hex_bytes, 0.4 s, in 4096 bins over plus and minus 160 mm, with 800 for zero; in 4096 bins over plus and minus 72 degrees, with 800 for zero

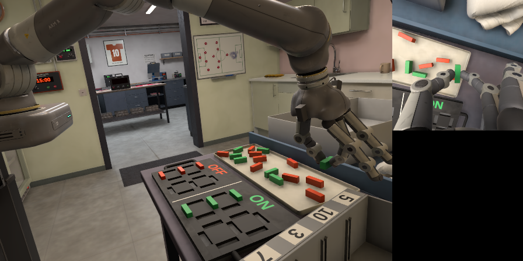R 276 233 551, 22 97 10, 56 -4 -82, 10, tips 0 -18 176, 30 112 168, 0 15 178, -30 108 169. Camera 337, -3 24 97, 99 11 0

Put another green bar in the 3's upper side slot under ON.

57166455E7E97FB867FFF800800800800800800800800800800800800
